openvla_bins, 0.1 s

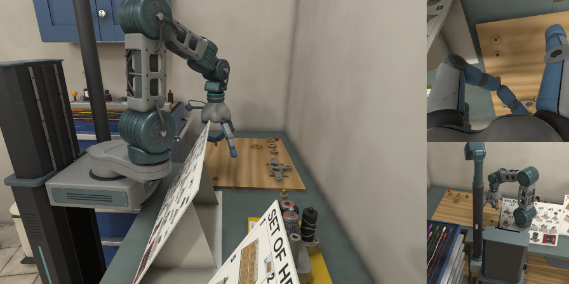R 10 10 925, 1 93 36, 83 -21 51, 1, tips 0 -9 128, 104 0 152, 0 11 128, -104 0 153. Base. Camera 1292, 0 -93 -36

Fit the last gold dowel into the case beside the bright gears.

129 112 121 128 128 128 0 128 128 128 128 128 128 128 128 127 128 128 128 128 128 128
